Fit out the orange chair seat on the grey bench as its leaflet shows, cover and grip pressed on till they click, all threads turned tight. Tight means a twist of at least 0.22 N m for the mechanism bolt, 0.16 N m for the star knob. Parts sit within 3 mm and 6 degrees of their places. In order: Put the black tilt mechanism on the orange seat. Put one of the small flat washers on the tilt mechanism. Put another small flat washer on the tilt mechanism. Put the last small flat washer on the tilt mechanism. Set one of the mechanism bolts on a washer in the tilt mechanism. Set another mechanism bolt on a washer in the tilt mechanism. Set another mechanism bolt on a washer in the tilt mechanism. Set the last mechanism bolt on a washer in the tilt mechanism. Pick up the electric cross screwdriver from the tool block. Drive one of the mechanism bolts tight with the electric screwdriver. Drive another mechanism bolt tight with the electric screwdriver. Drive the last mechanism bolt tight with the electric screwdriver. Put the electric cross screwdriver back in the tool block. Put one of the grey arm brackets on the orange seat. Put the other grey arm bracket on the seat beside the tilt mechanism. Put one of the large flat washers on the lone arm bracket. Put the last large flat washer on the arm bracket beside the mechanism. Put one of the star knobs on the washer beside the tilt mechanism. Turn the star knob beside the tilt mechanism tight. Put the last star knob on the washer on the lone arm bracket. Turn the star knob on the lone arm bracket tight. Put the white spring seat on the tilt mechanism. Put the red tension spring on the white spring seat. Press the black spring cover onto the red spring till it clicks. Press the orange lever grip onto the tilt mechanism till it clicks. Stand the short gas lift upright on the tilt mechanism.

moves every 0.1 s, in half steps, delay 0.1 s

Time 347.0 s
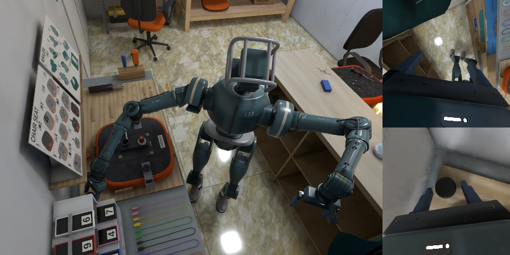C552 R393810375465587465428498569068e445735456 L628727333500600499405500532110e674676394

R498506498
hold
R498498500500500500460
R500500500500500500460
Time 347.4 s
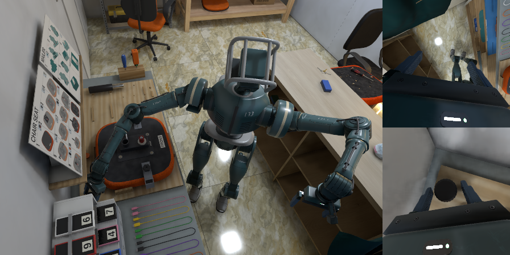C552 R393812374464587465428498569068e446736454 L628727334500600499405500532110e674676394

R500500500500500500460
R500500500500500500460
R500500502500500500460
R500500500500500500490
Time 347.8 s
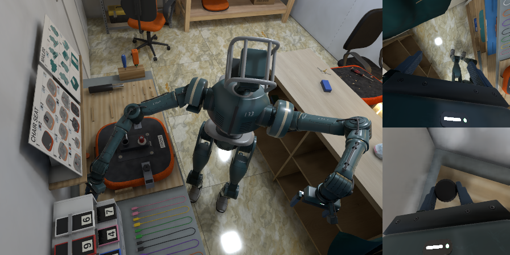C552 R392811374465587465428498569046e446736454 L628727334500600499405500532110e674676394

R500500500500500500490
R500500500500500500490
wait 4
R502494502
R505486505
R510474510
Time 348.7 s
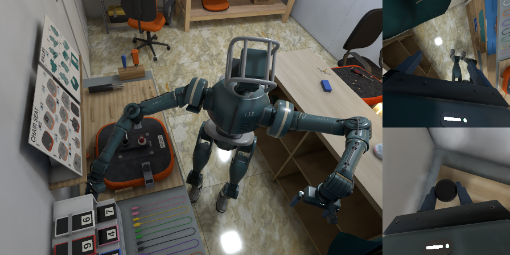C552 R393811374464587465428498570046e446736454 L628727333500600499405500532110e674676394

R515464514
R525452516
R536442514
R549444511
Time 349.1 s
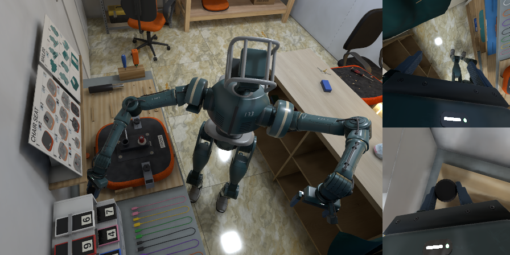C552 R397802377464587465428498569046e443731461 L628727334500600499405500532110e674676394

R560448507500498498500
R570452519500490498500
R573456540500478500500
R572458567500462500500
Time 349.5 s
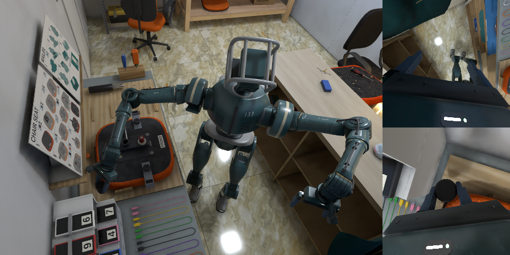C552 R411791381467587463425499566046e442726471 L628727333500600499405500532110e674676394

R566462584500446498500
R560464591500438498500
R557464594500436500500
R557466596500436500500e536480606
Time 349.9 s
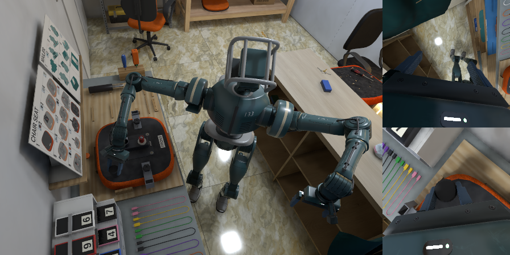C552 R425782399483587453405499532046e444720494 L628727334500600499405500532110e674676394

R556466600500434498500e544488600
R556466600500432498500e550492593
R554466600500432500500e549494576
R554468600500434500500e549500566
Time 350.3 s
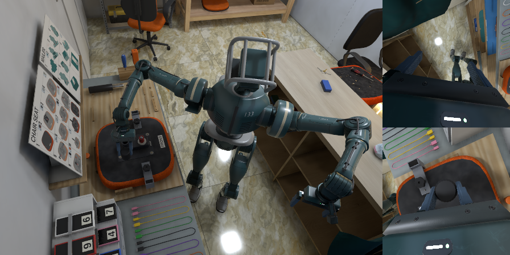C552 R437774420507587452401499483046e453716516 L628726334500600499405500532110e674676394

R554468600500434498500e548500560
R552476599500436498500e546502551
R544484589500444498500e540506541
R533498566500458498500e529506529
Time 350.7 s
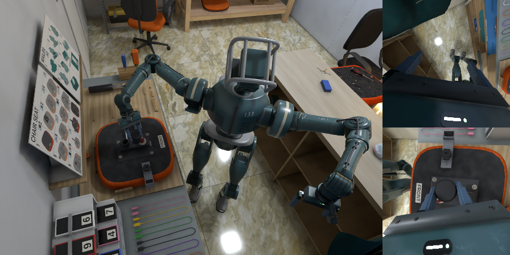C552 R448768442529587461420500441046e463716529 L628727334500600499405500532110e674676394

R518510539500474500500e515502514
R508512518e507500506
R503504505500496500500e502496500
Re498496498
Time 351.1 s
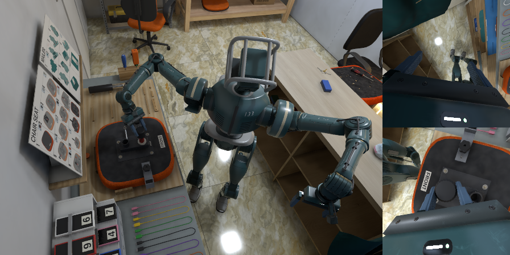C552 R452769449535587466430500428046e468717534 L628727334500600499405500532110e674676394

R498500500
hold
R500502500
R500510498
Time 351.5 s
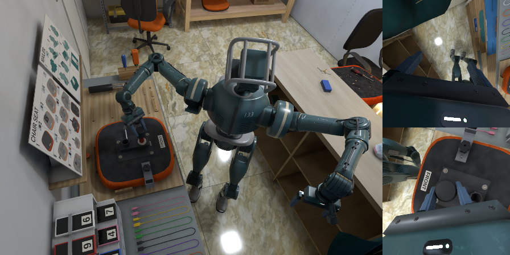C552 R452769449535587466431500428046e468717534 L628727334500600499405500532110e673676394

R500520498
R500524500500500498500
R500524500
R500528500
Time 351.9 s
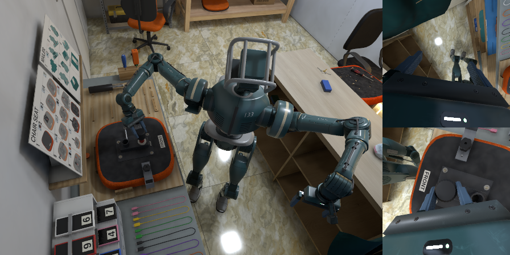C552 R452774449536587466431501428046e467717533 L628727334500600499405500532110e673676394

R500532500
R500536500
R500534500
R500526500
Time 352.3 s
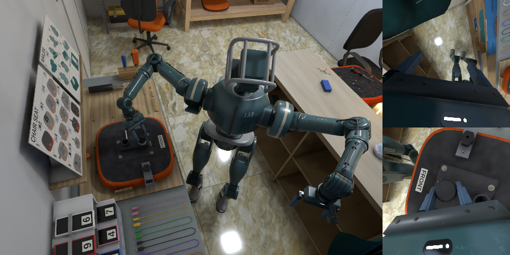C552 R452781449536587466431501428046e466717532 L628727334500600499405500532110e673676394

R500518500
R500516500
R500522500
R500528500
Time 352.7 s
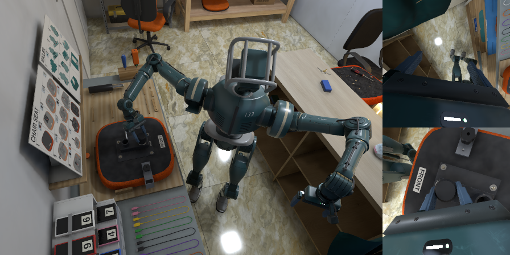C552 R452783449536587466431500428046e466717532 L629727334499600499405500532110e673676394

R500532500
R500532500
hold
hold
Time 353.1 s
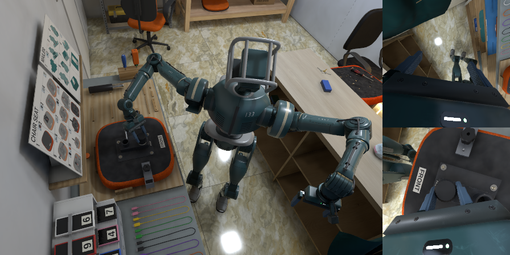C552 R452783449536586465430500428046e466717532 L629727334499600499405500532110e674676394

R498524500
R498514500
R498506500e501508504
R498498500e502504502
R498496500
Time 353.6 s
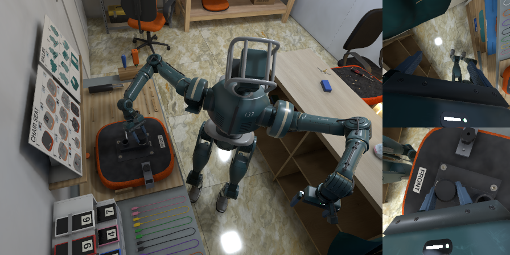C552 R452783449536586465431500428046e466718532 L628726334500600499405500532110e674676394

hold
hold
R498496500502500500514
hold
hold
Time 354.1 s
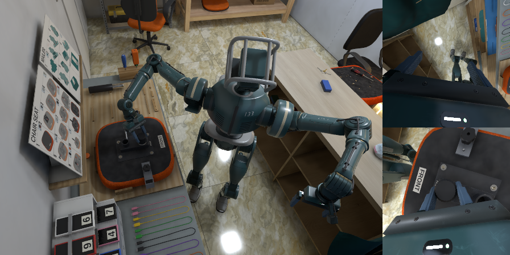C552 R452783449536586465431500428050e466718532 L628727334500600499405500532110e674676394

hold
R500496500
R500478500
R502458500500500500494
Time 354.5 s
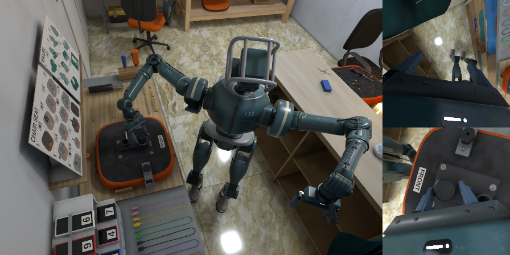C552 R452783449536587466431501428060e466718532 L628727334500600499405500532110e674676394

R500434500
R494424499500506500500
R475452495500530500500
R453488490498556502500
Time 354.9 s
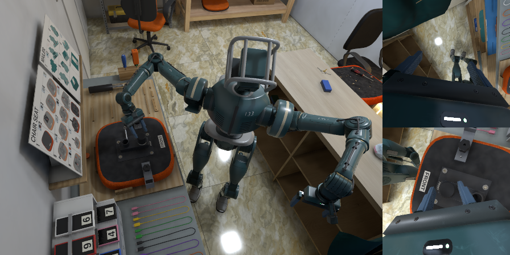C552 R452770449535587465429500429054e468716534 L628727334500600499405500532110e674676394

R439508489496568501500e522502519
R439512491496570501500
R439514491496570501500
R441516491496568501500
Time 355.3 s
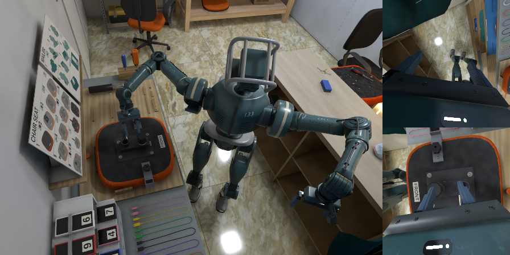C552 R440769447514586451405498469054e472716537 L628727334500600499405500532110e674676394

R440518493496568501500
R438516495496570501500e495484495
R438516495496570501500
R435520496496570501500
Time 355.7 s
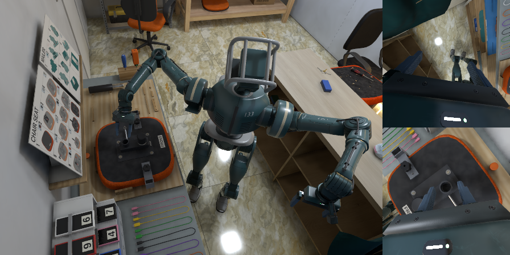C552 R427773445487585449402496520054e472712537 L628727334500600499405500532110e674676394

R435522496496568501500e471494475
R435522498496570501500e464512468
R431524497496570501500e459520464
R427528497496568501500e451526451
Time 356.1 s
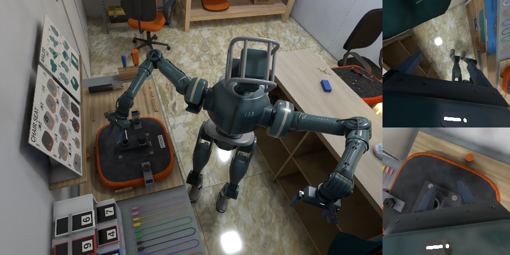C552 R412777445461583460425497566054e466711531 L628727334500600499405500532110e674676394

R417538494496566501500
R410550491498560502500
R409558486498540502500
R414564481500518500500
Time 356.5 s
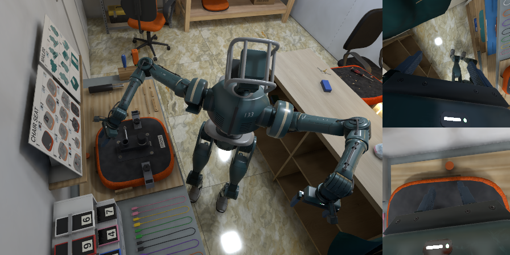C552 R395786443445581481464498593054e454716518 L628727334500600499405500532110e673676394

R428562482502506492500
R446556486503502486500
R463550492506500481500
R478542495507498477500
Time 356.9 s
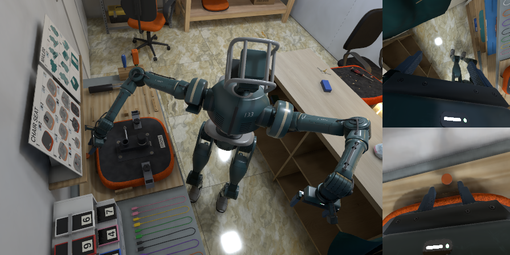C552 R379799439448584486472499596054e446720502 L628727333500600499405500532110e673676394

R489522496503500484500
R496506499501500494500
hold
hold
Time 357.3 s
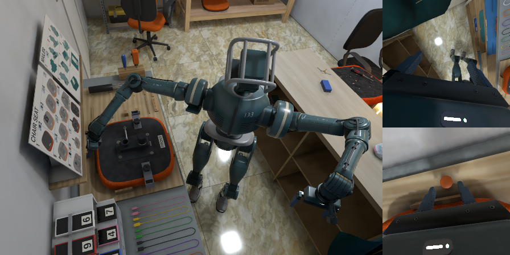C552 R376804439458590489472499596054e444722495 L628727333500600499405500532110e673676394

R492516498
R484532497
R483536494
R485534495e493508466
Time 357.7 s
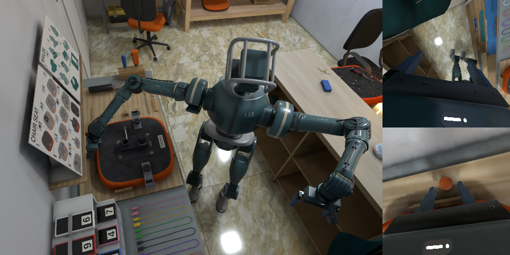C552 R374808438458590489472499596054e443723492 L628727334500600499405500532110e673676394

R488528497
R491518496500500502500
R494510499
hold
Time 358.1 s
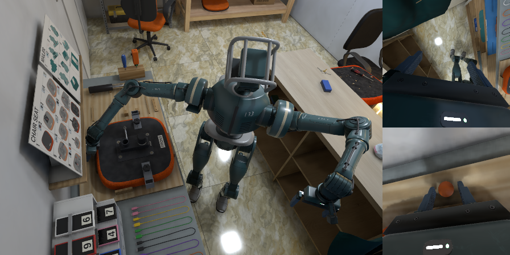C552 R371814438457590489472499596054e442725486 L628727334500600499405500532110e674676394

hold
R500500500500500500460
R500500500500500500460
R500500500500500500460
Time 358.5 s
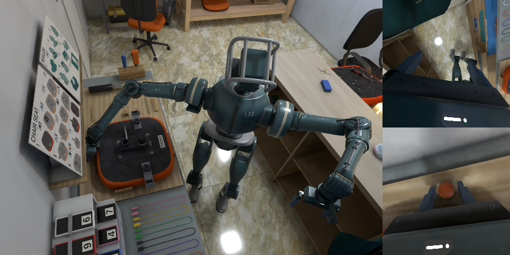C552 R371814438457590489472498596050e442725486 L628727334500600499405500532110e674676394

R500500500500500500460
hold
hold
hold
hold
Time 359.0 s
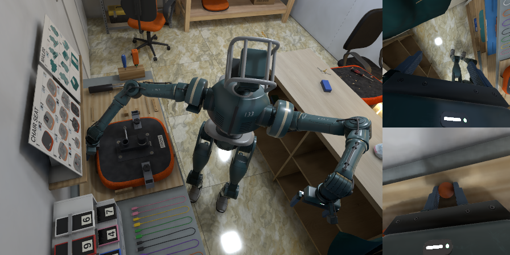C552 R371814438457590489472498596034e442725486 L628727334500600499405500532110e674676394

R504494501
R508486502
R511474504
R518464504
R521452507498500508500
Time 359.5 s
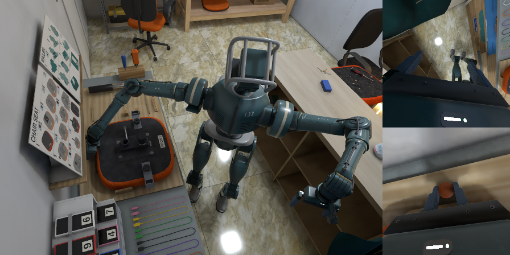C552 R373811438457590489472498596034e443724489 L628727334500600499405500532110e674676394

R525442507497500516500
R523436505493500521500
R523440497493500521500
R538454467496498511500
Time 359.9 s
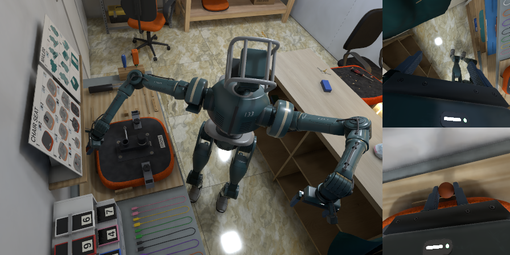C552 R378799439448584487472498596034e445720501 L628727334500600499405500532110e674676394

R558468439
R572480423500496498500
R577484418503496497500
R579486421503496497500
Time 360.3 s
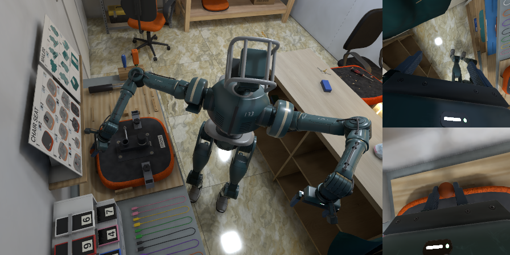C552 R389791428444582484470499595034e446719501 L628727333500600499405500532110e674676394

R579488419501496496500
R572488423501496496500
R563490434501496496500
R550492449501496496500
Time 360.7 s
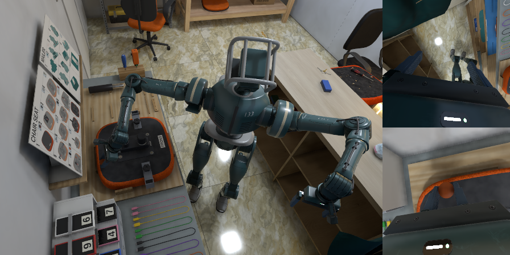C552 R406788411447583484468498595034e443721491 L628727334500600499405500532110e674676394

R534496466e495498468 Le498500500
R516498483
hold
hold
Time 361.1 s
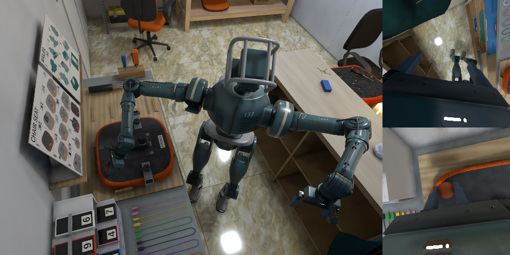C552 R414787402449584483466498594034e442722484 L628727333500600499405500532110e673676394

hold
hold
B498498499
B494495498
B489491497
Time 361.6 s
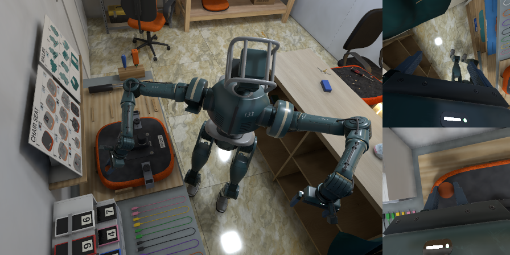C552 R414787403449584483466498594034e442722484 L628727334500600499405500532110e673676394

B484487497
B480483495
B476479494
B473476493
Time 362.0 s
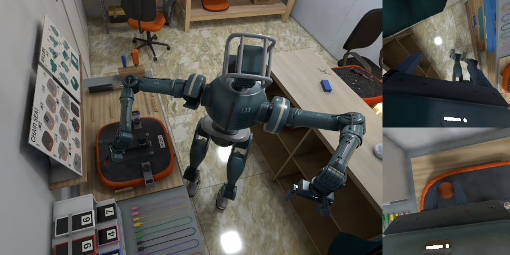C552 R410787412449584484467498594034e439722494 L624727341500600499406500533110e669676401

B469474493
B466472492
B463469491
B461466490
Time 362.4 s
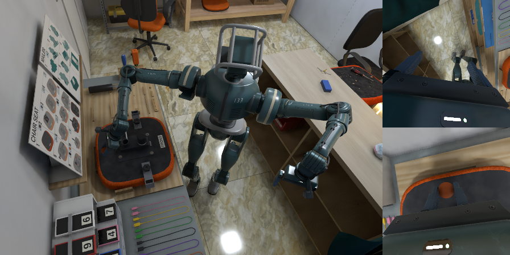C552 R402787432448584485469498595034e433722513 L614727356500600499406500535110e661676415

B459465490
B457464489
B456463489
B456463489
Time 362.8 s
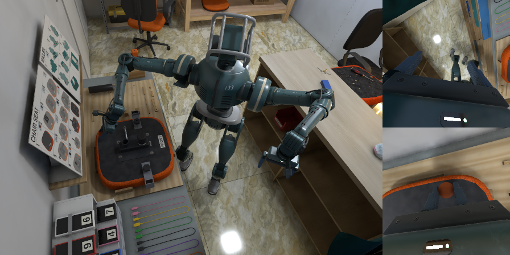C552 R392788460448584486472498596034e426722539 L602727377500600499407500538110e651676434

B455462489
B455462489
B457463489
B457464489
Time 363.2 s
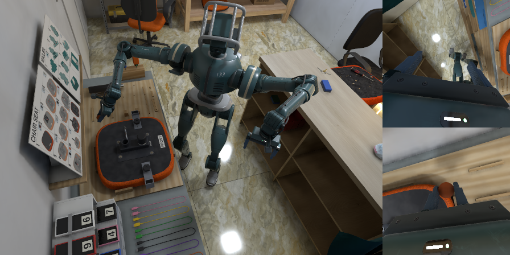C552 R383787490447584488476499597034e419722568 L589727400500600499409500541110e640676455

B460466490
B461467491
B464470491
B466472492
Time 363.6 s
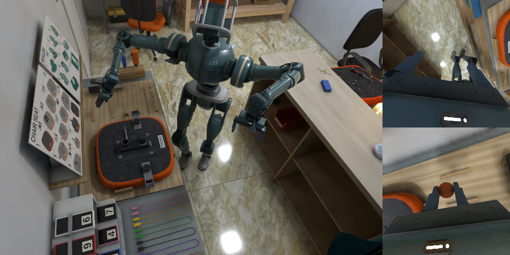C552 R375787518447584490479499598034e413722595 L578727422500600499410500544110e631676476

B470474493
B474477493
B477481494
B481484495
